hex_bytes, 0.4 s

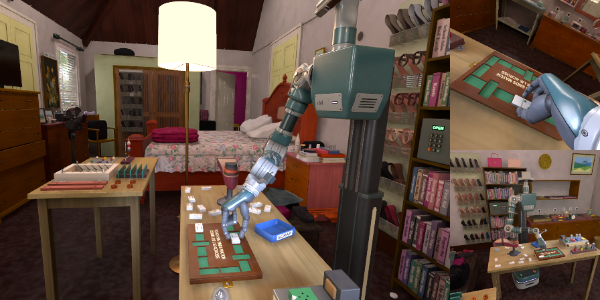R 42 386 739, 4 96 -28, -98 -1 -18, 13, tips 15 27 124, 15 67 126, 7 44 65, -10 42 58, -22 41 52. Base. Camera 1217, 1 17 99, 100 -3 0

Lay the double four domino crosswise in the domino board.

8127F57B8800800800D467FF7F48008008008007FA7F786180F7D78407FD7F182B800800800
